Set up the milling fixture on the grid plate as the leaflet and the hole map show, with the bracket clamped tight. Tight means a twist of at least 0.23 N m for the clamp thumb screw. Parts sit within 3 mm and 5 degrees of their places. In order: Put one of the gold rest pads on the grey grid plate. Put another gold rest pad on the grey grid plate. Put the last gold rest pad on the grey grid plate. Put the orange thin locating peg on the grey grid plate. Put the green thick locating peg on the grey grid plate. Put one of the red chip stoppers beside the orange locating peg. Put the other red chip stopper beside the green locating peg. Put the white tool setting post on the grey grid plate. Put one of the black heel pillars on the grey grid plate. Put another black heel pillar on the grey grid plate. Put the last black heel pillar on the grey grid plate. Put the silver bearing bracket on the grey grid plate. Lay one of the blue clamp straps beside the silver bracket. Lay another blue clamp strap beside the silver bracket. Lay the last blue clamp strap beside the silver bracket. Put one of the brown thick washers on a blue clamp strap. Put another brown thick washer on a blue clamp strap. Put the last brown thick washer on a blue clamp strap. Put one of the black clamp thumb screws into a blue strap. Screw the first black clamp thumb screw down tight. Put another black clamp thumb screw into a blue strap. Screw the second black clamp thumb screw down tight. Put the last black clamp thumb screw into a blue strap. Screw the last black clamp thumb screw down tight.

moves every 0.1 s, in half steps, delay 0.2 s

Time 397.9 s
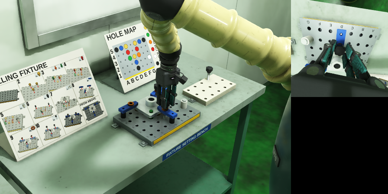C532 R530703566500600501414500448029e515570473

R499498498500500500500
hold
hold
hold
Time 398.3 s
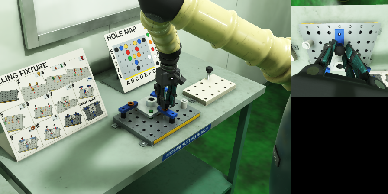C532 R530703566500600501411500454029e515570473

R499500498
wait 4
R501500496500458500515
R503500495499416498508e511476516
R503500495499398498500e514474519
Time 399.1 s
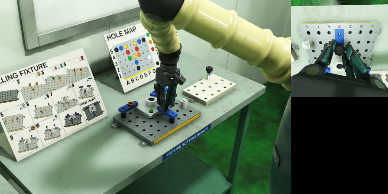C532 R530703566500600501417500444032e515569474

R499498498500394500500e515470523
R500498500500394500500
R500498500500394500500e519466530
R500500500500394500500
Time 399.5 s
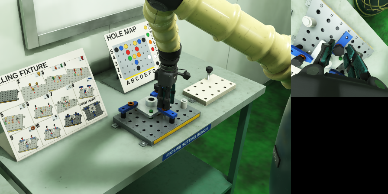C532 R530703566500600500480500402038e518563479

R501500498502394499500
R502498499502394499500e526462538
R502498499499392498500
R500498500499390498500
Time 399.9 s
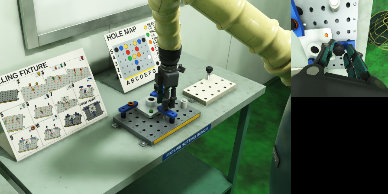C532 R530704566500600501556501417038e523555487

R498500501500388500500e539456555
R500498500500390500500
R501498498502390499500
R499498498502388499500
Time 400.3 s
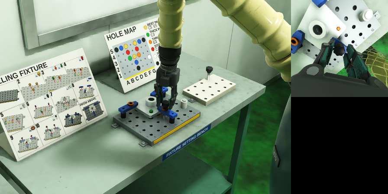C532 R530704566500600500599500485038e531546499

R500500500499388498500e549466567
R500500500499390498500
R499500498500390500500e548474565
R501498498500390500500
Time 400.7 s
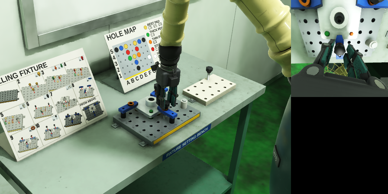C532 R530704566501600500578499563038e542538514

R502498499500392500500
R500498500500420500462
R500500500500468500500
R499500498500524500500
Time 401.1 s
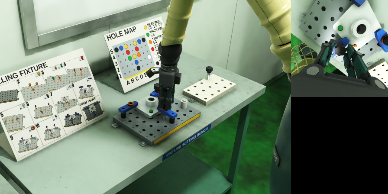C532 R530703566500600500519500598038e550534524

R499500496500574500500
R499500496500602500500e453518439
R499500496500612500500
R499500496500612500500
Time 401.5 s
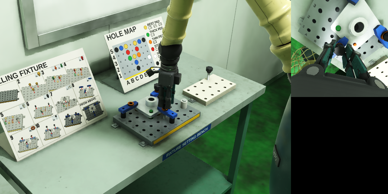C532 R530703566500600500553500585030e547536520

R501500498500610500500e440534424
R501500498500610500500
R501500498500612500500
R501500498500610500500e447548426
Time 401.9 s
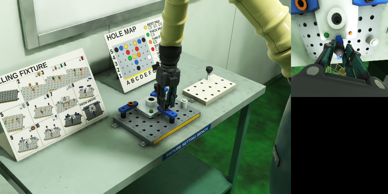C532 R530704566500600500598500519030e536542505

R501500498500610500500
R501500498500612500500e454550436
R501500498500610500500
R503500497500610500500e464546448
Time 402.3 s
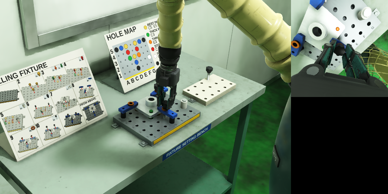C532 R530704566500600500586500449030e528549494

R503500497500610500500
R503500497500610500500e473544458
R503500497500606500500
R503500495498606501500e478538467
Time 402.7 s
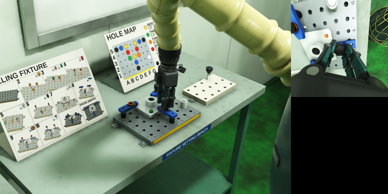C532 R530704566500600500522500402030e521558484

R503500495498606501500
R503500495498604499500e482536474
R503500495498604499500
R503500495498592501500e488526481
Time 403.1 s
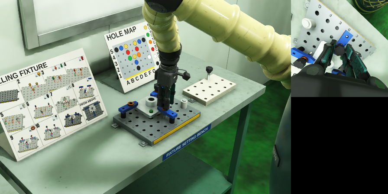C532 R530704566500600501447500415030e517566477

R503500495498554501500
hold
hold
R499498498500500500500
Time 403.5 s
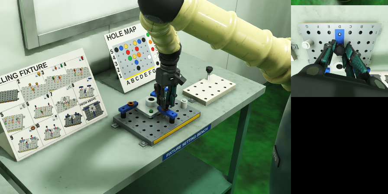C532 R530704566500600501411500454029e514571473

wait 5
R500500500
hold
hold
R501500496500502500515e506490505
R503500495500496500508e514472519
R503500495500462500500e522456533
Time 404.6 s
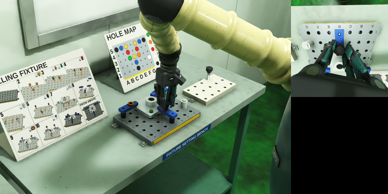C532 R530704566500600501411500454029e514571473

R501498498500426500500
R500498500499404498500
R500498500499396498500e520466532
R499498498500394500500
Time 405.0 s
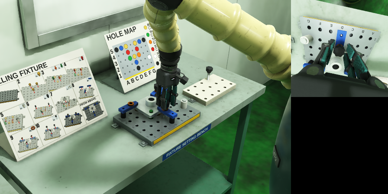C532 R530704566500600501427500432038e518564479

R499500498500394500500
R500500500500392500500e526462540
R501498502502390499500
R500498500502390499500
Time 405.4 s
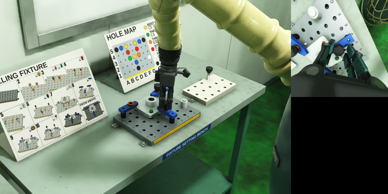C532 R530704566500600500506500400038e524554489

R501498498499390498500
R502500499499390498500
R500500500500388500500e549460567
R499498498500388500500
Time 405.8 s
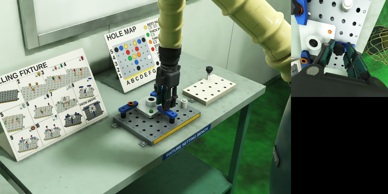C532 R530704566500600500571500429038e531546498

R499498498500388500500
R500498500500390500500
R500500500500388500500
R500500500502390499500
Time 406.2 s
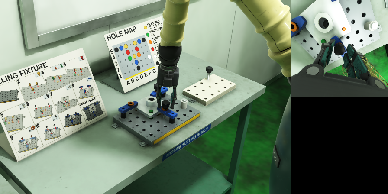C532 R530704566500600500599500516038e545537517

R499498498502390499500
R501498498500390500500
R502498499500390500500
R500500500500418500462e520498527
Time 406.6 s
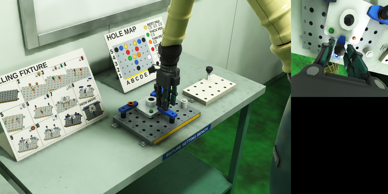C532 R530704566500600500555500584038e555533530

R499500498500468500500
R499500498502526499500
R501500496500574500500
R501500496500602500500
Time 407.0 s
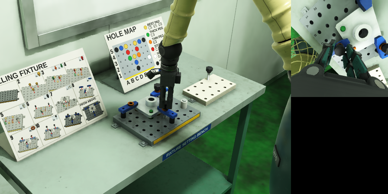C532 R530704566500600500511500599030e557533534

R501500496499612498500
R501500496498614501500
R501500496498614501500
R501500496500612500500
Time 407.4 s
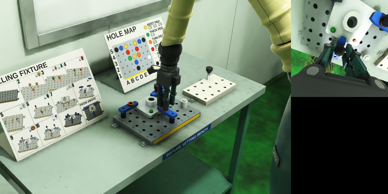C532 R530704566500600500576500565029e549535523

R501500496500612500500
R501500496500612500500e440536422
R501500496498614501500
R501500496500614500500
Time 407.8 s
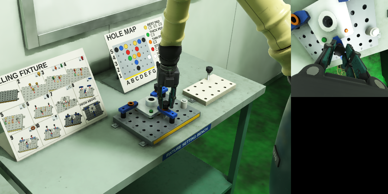C532 R530704566500600500600500499029e541538513

R503500497500612500500e446550422
R501500496500612500500
R501500496500614500500
R503500495500612500500e461548443
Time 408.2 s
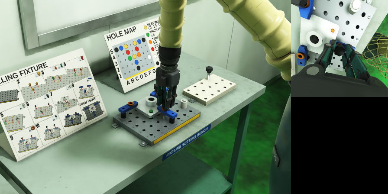C532 R530704566500600500560500420029e528550494

R503500495500612500500
R503500495498612501500e468546453
R503500495498612501500
R503500495498612501500
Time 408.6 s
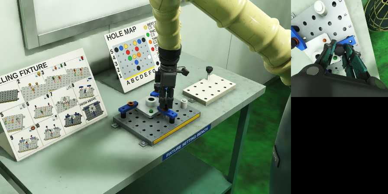C532 R530704566500600501482500402029e521559483

R503500495498610501500e478536469
R501500496498588501500
R501498496498546501500
R501498496498516501500
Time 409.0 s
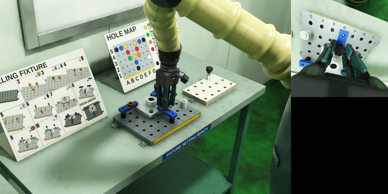C532 R530704566500600501418500443029e517566477

hold
hold
R499498498500500500500
hold
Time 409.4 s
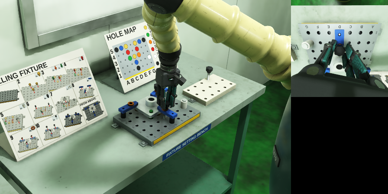C532 R530704566500600501412500453029e516566477

hold
hold
R501498496500504500515
R501498496500500500508
R501498496500464500500
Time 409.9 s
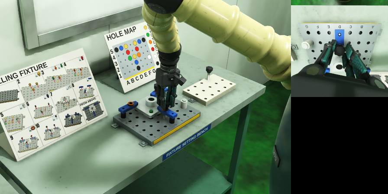C532 R530704566500600501412501453029e516566477

R501500498500422500500e512476521
R502500499500398500500
R500500500500392500500e520466532
R500498500499392498500
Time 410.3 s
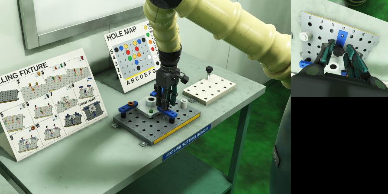C532 R530704566500600500435500424037e518564479

R500498500499392498500
R500498500500392500500e529458544
R500500500500398500463
R499500498500438500500
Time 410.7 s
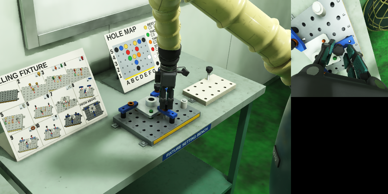C532 R530704566500600500511500401037e523556487

R499498498500490500500
R501498496500544500500
R501498496500584500500e473536456
R501498496500602500500
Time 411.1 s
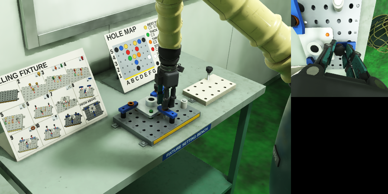C532 R530704566500600500534500406030e526552491

R501498496500606500500e470542455
R501498496500604500500
R501498496500604500500e477538463
R501498496500606500500e479538464
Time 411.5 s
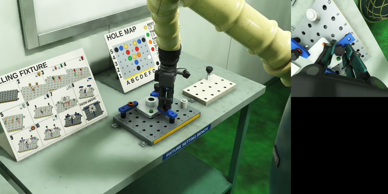C532 R530704566500600500461500408029e520560482

R501498496500602500500e483532470
R501498496500570500500e488524479
R501498498500468500500
hold
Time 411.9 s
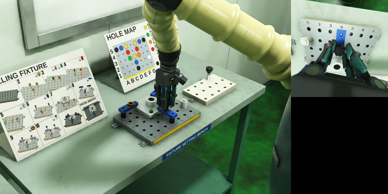C532 R530704566501600500413501450029e517566477

hold
hold
hold
R499498498500526500500
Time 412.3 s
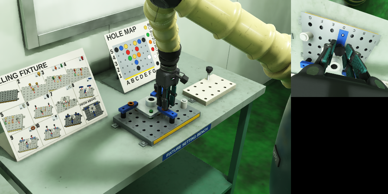C532 R530704566500600501427501432029e518564479

R499498498500552500500e491520482
R499498498500562500500
R499498498500560500500
R499498498501540502500e493512490
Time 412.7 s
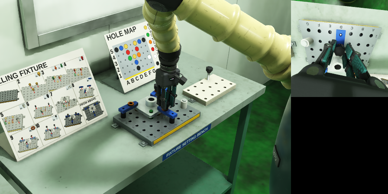C532 R530704566501600501411501455029e516566477

hold
hold
hold
R499496498498506501514
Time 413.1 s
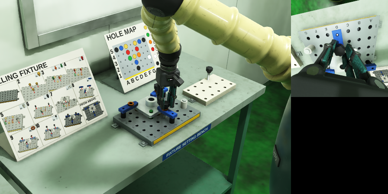C532 R530704566500600501405501469029e516568476

R499496498498506501508
R499494498498504501500
hold
R502496499
R502492501
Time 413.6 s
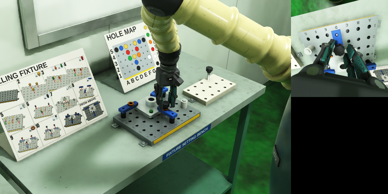C532 R530704566500600500404500471037e516568476

R504480505500498500500
R510470514500494500500
R530472539500486500500
R550478565500476500503e510480572
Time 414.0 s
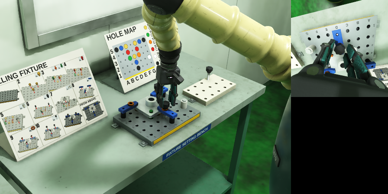C532 R530701567500600500405500470037e517565476

R560488585500472500500e511484595
R565494589500470500500e514486606
R567496587500470500500
R565496587502470499500
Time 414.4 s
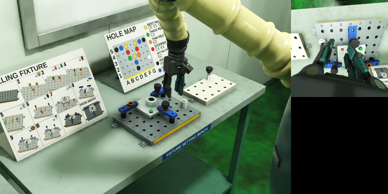C532 R541697582500600499411500454040e520561495

R565494587502470499500
R565496587502470499500e531494599
R565496587502470499500e532500595
R565496587502470499500
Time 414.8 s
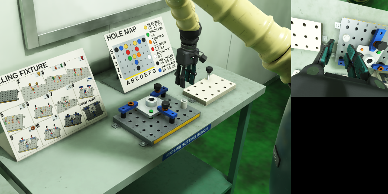C532 R554696601500600499424499435040e526558519

R565496587502472499500
R565494587502472499500
R565494587500470500500
R564496585500470500500
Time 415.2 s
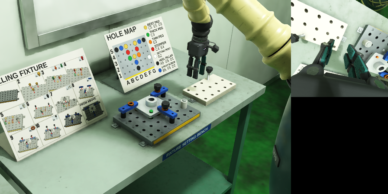C532 R568695620500600499440499420040e536558540

R565498587502470499500e550512579
R562500584502470499500
R554508570502474499500
R540518551502482499500
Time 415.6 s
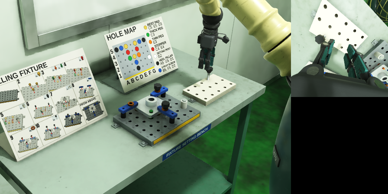C532 R580695637500600499457499410040e544559554

R522528527502490499500
R507534508
R499524498
R498510494
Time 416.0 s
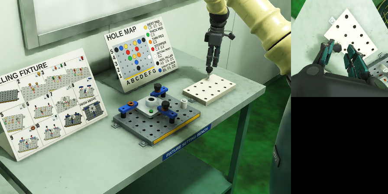C532 R589700649500600499472499404040e553563567

hold
hold
hold
hold
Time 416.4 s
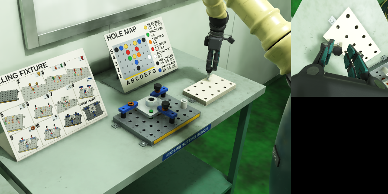C532 R589702649500600499471499404040e553564568

hold
hold
R491506505502496499500
R484514509502494499500
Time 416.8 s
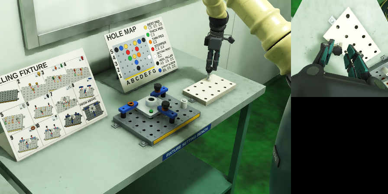C532 R589702649500600499471499404040e553564568

R487520506
R494522502
R500514500
hold
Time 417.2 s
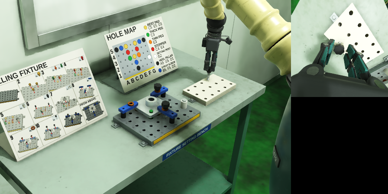C532 R587705651501600500474500403040e552566569

hold
R501496496500500500460
hold
hold
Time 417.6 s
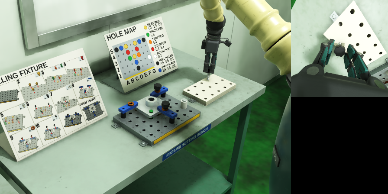C532 R586707651501600500474500403040e552567570

hold
R500500500
hold
R499500498
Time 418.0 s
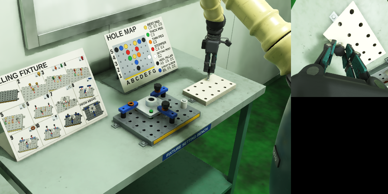C532 R587707651501600500474500403029e552567570

hold
hold
R499480498
R499456498501498502500
R496426495500490500500
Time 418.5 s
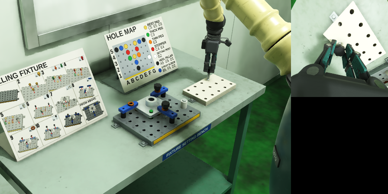C532 R587707651501600500474500403029e552566569

R490408488502480499500e495452454
R474402476502474499500e489448441
R457414460500472500500
R438438443499470498500
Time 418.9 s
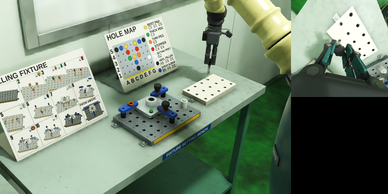C532 R585691650500600501484501401029e552555559

R425462434499470498500
R417484430500470500500
R416496433498470501500
R419502436498470501500
